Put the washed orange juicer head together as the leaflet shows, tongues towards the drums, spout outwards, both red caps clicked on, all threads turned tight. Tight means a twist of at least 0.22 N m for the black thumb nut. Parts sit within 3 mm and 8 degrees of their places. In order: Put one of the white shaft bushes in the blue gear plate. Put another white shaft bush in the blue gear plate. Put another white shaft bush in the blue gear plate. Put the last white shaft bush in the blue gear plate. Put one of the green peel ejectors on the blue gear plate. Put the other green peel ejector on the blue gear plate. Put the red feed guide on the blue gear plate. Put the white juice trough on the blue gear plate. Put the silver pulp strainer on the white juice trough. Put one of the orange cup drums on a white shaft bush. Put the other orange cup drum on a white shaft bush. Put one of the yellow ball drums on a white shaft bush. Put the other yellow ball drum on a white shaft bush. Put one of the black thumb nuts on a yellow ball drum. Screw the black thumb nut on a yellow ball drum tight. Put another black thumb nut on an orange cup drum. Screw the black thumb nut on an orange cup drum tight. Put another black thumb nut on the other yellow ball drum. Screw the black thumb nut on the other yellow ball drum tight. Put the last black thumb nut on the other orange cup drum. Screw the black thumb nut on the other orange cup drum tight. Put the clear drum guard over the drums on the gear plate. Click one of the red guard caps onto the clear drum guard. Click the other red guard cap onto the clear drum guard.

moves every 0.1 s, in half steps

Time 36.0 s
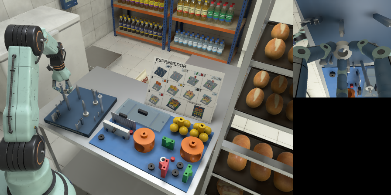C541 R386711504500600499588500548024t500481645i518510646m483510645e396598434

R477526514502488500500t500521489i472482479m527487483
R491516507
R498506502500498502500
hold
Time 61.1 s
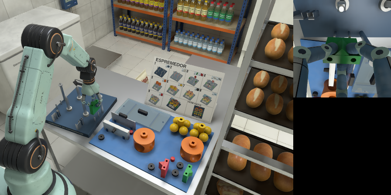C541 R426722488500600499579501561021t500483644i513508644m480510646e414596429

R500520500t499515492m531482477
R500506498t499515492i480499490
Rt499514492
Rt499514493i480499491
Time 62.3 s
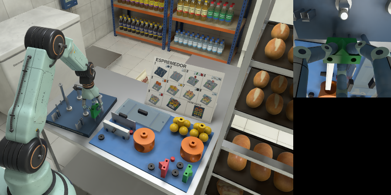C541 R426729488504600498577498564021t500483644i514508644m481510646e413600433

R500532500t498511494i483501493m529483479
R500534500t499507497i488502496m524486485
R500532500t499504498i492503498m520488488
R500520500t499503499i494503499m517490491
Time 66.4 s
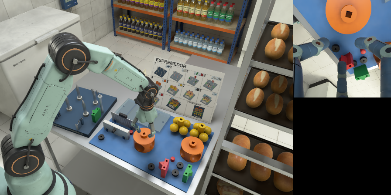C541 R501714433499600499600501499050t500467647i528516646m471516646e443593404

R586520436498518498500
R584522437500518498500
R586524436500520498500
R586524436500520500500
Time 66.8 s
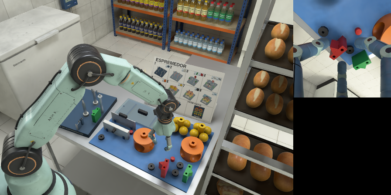C541 R520719419500600499599500485050t500467647i528516646m471516646e455601399

R584526437500520500500
R584528439500522498500
R579532443500526498500
R572536445500528498500
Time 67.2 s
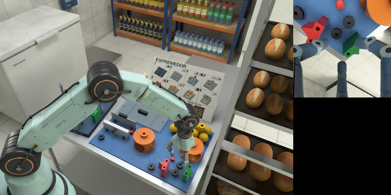C541 R538725405499600500595501468050t500467647i528516646m471516646e468613393

R553534460500526498500
R535530476500526498500
R516520489500520498500
R505510495
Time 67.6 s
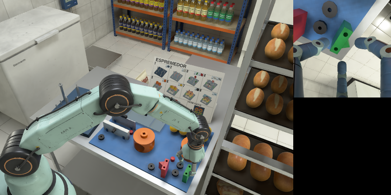C541 R547731399499600500587501451050t500467647i528516646m471516646e475621390

hold
hold
hold
R500522500
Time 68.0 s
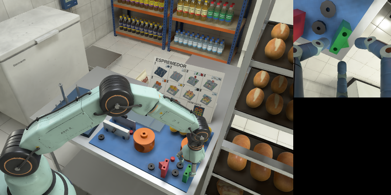C541 R547732398500600500587500450050t500467647i528516646m471516646e475621390

R500544500t500504500i496498500m504498500
R500546502t500507498i492496498m508496498
R500538502t500504500i497498500m503498500
R500520500t500508498i491495497m509495497
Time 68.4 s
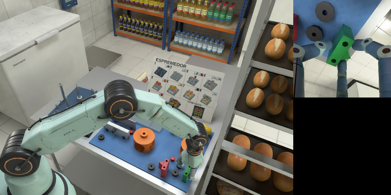C541 R547741399499600500587501450038t500473646i523513646m476513646e477626391

Rt500499501i501501501m499501501
Ri502501501
Rt500502501i499499502m501499502
Rm503498501
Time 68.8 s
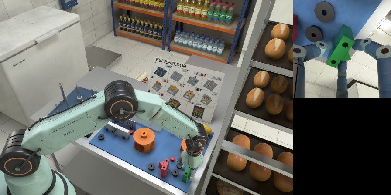C541 R547742399500600500587500450035t500475647i522513647m478513647e478627391

Rt500505500
Rt500501500i498499499m502499499
Rt500510496i487493494m513493494
Rt500518491i477487486m523487486
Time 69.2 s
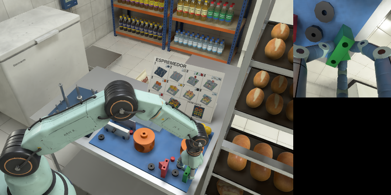C541 R547742399500600500587500450023t500478646i515510645m485510645e478627390

Rt500523488i474484483m526484483
Ri480486486m521485486
Ri481486487m520485487
R500500500t500521489m519486487
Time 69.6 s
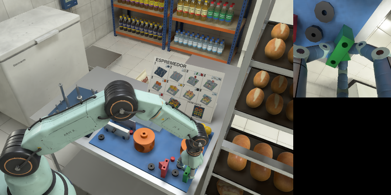C541 R547742399500600500587500450020t500479646i513509644m486510644e478627391

Ri482486488
R500496500t500522488i481485487m520484486
R496472501t500523488i480484486m521484485
R489446506500498500500
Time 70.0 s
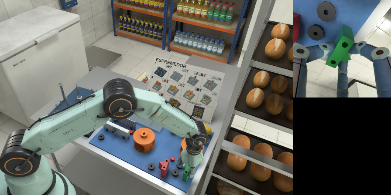C541 R546738399500600500587500451020t500479646i514509644m486510644e477625391

R473426518
R452420530500498500500t500523487m520483485
R438424540
R427432548500498502500
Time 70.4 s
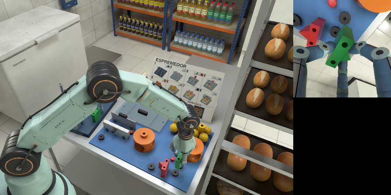C541 R535721406501600500588500452020t500479645i513509644m486509644e466610393

R420440551i481483485m520482485
R418448553500498502500
R414454554
R411456558500498502500
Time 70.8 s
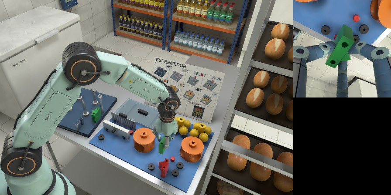C541 R517710418500600500588500453020t500479645i514509644m486509644e451596397

R413462556
R411464558i482483486m519482485
R409468557500498502500
R409470557
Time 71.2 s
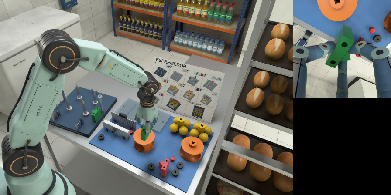C541 R497702430500600499589499454020t500479646i514509644m486509644e436588399

R409472557
R407474559502498502500
R407478559i482483487m518482486
R409480559
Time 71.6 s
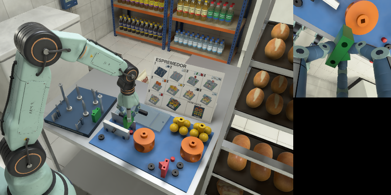C541 R477697443500600500589499455020t500479646i513509644m486509644e424582399

R408480561
R406482561500498502500
R409486559t500524487i484482487m518482486
R409488559
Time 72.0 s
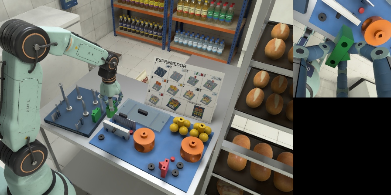C541 R456693456501600499590499456020t500479646i514508644m486509644e415580399

R409490559
R406492561502498502500
R404494563m517481487
R408496561
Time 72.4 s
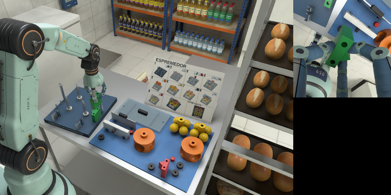C541 R436691469501600499590499457020t500478646i514508644m486509644e410580401

R406498563
R406502561502498502500
R406504561i485482488m516481487
R404508561
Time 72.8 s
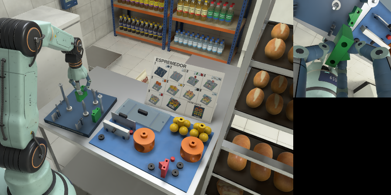C541 R415692482500600500591499458020t500478646i514508644m486508644e406582408

R409512559500498502500
R408516561
R408522561
R411526560502498500500
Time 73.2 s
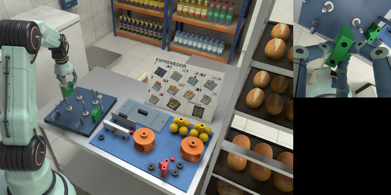C541 R395696495500600499591499459020t500478646i514508644m486508644e401587420

R411534558t500525486i486482488m515481487
R413544556502498502500
R420558553
R429568547502498500500
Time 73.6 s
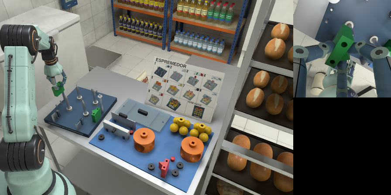C541 R376706507500600499592499460020t500478646i514508644m486508644e393597433

R445578535i487482489
R461582526502498502500
R479572515
R493554507
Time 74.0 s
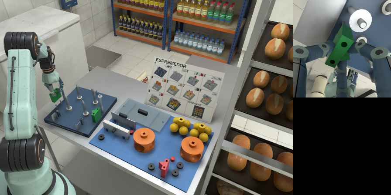C541 R369722512500600499592500461020t500478646i514508644m486508644e387608443

R500530502m514481488
hold
Ri488482490
R500500500
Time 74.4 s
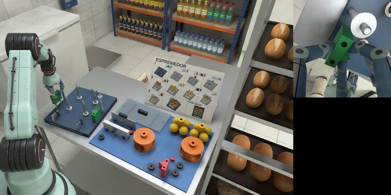C541 R369725512500600500592500461020t500478646i514508644m486508644e387610444

R500502500
R502506500500500502500
R504512499501500504500t500526485i489482489m513480488
R502516498
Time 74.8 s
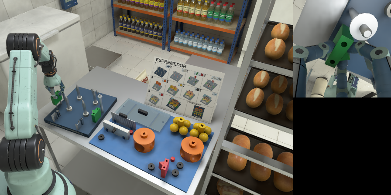C541 R369727512498600500592502461020t500478646i514508644m486508644e387611445

R500518500
R500524500
R502530500t500524487i491483491m511482490
R500536500t500521490i494486494m508485493
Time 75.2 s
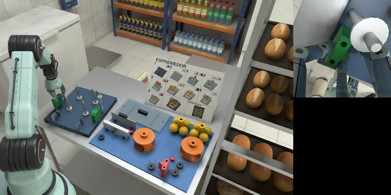C541 R369733512498600500592502461021t500478646i514507644m486508644e387613447

R500534500t500519491i496488495m506487494
R500520500t500517492i497490497m504489496
Rt500515493i498491497m503491496
Rt500514494i499492498m503491497
Rt500513494m502492497
Rt500510496i499496498m502495498
Rt500504499i500498500m501498500
Rt500499500i501500500m499500500
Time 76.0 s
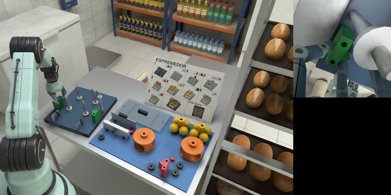C541 R369736512498600500592502461022t500477646i515509645m485509645e387616448

Rt500497500i503501500m497501500
Rt500495500i504502500m496502500
hold
Rt500499500
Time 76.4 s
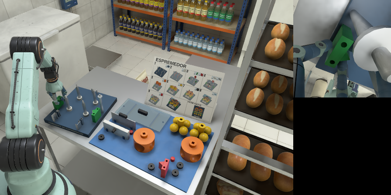C541 R369736512498600500592502461031t500472646i518510645m482511645e387616449

Rt500502500
R500496500t500501500i504502501m496502501
R500474500i505503501m496502501
R500450498t500494500i508505501m492504501
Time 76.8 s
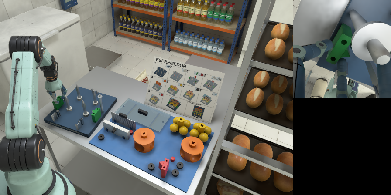C541 R369732512498600501592502461036t500473646i522513646m478513646e387614448

R507430495500508500500i507504501m493504501
R516418489500514500500
R537420474498518500500
R558430459498522500500
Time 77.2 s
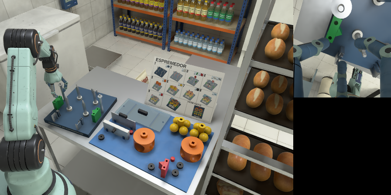C541 R375716508498600501587502451049t500467646i528516646m472516647e390604440

R572446449498522500500
R579460445498518500500
R583468441498516500500
R585476440498516498500
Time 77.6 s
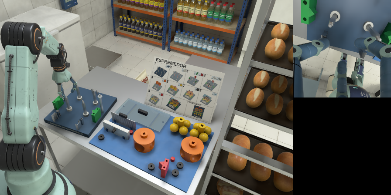C541 R392707495498600501579502439049t500467646i528516646m472516647e399592427

R585482440498516498500
R585486440498514500500
R588490438498512500500
R587494440498512498500
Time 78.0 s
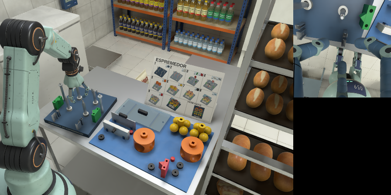C541 R412704482498600501572502431049t500467646i528516646m472516647e405586416

R588498438498512498500
R585500440498512498500
R587500440498512498500
R585502440498512500500
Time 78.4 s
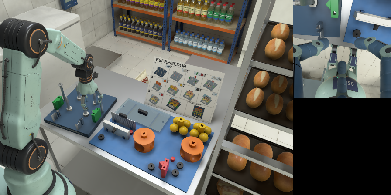C541 R431704468498600501566502425049t500467646i528516646m472516647e410582408

R588504438498512500500
R588506438498510498500
R585508440498510498500
R587510440500512498500
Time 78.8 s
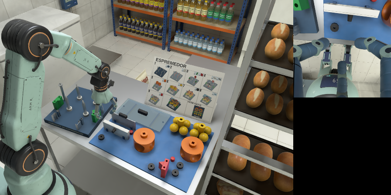C541 R450705454498600501559502419049t500467646i528516646m472516647e415581403

R587510440500512498500
R588512438498512498500
R588514438498512498500
R585516442498510498500
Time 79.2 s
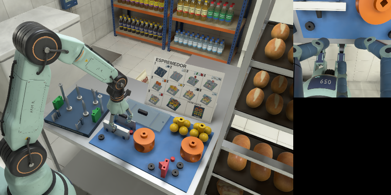C541 R469708441498600501551502414049t500467646i528516646m472516647e422583401

R587518440498512498500
R587518440498512498500
R587520440498512498500
R585522440498514500500
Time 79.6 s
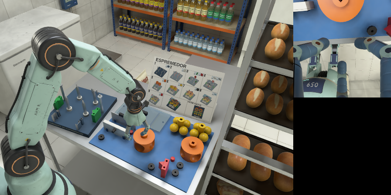C541 R488712427499600501543501410049t500467646i528516646m472516647e433586400

R587526442498514498500
R585528442498514498500
R583532443498516498500
R583536443498518498500
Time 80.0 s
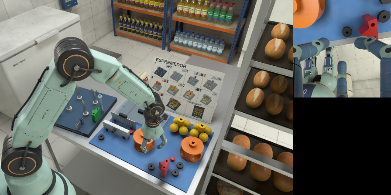C541 R506719415499600501532501405049t500467646i528516646m472516647e446593398

R574540448498520498500
R562542458498520498500
R541540473500520498500
R523536484500518498500
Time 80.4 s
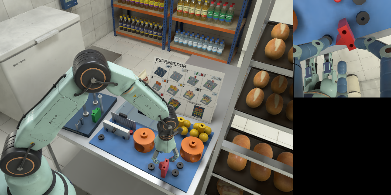C541 R518727406499600501517501401049t500467646i528516646m472516647e458602395

R512522492
hold
hold
hold
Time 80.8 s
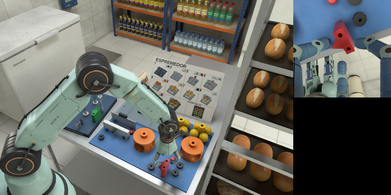C541 R519729406500600500514500401049t500467646i528516646m472516647e460603395

hold
R500522502
R500544500500502500500t500504500i497498500m504498500
R500548500
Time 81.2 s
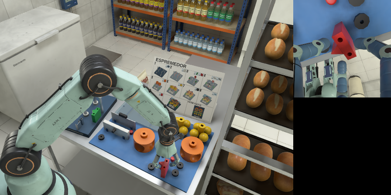C541 R519735406500600500514500401046t500469646i527515646m473515647e462606396

R500538500t500502500i497498499m503498499
R500522500t500509497i487493495m513493495
Rt500503499i495497498m505497498
Rt500508497i490494496m510494496
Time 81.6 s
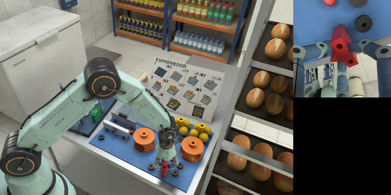C541 R519739406500600500514500401030t500475645i519511644m481511644e465609396

Rt500500502i505503503m495503503
Rt500500502
Rt500500502
Rt500503501
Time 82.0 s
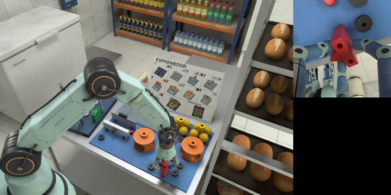C541 R519739406500600500514500401036t500476646i524514647m477513647e464609396

Rt500501500i498499500m502499500
Rt500509496i486492494m514492494
Rt500518491i475485487m525486487
Rt500523488i471483481m529484481
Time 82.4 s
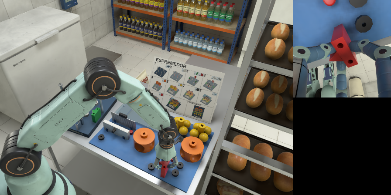C541 R519739406500600500514500401022t500482644i519511645m484508644e464609396

Rt500519490m524488485
hold
Rm523489486
Ri474484483m523490486
hold
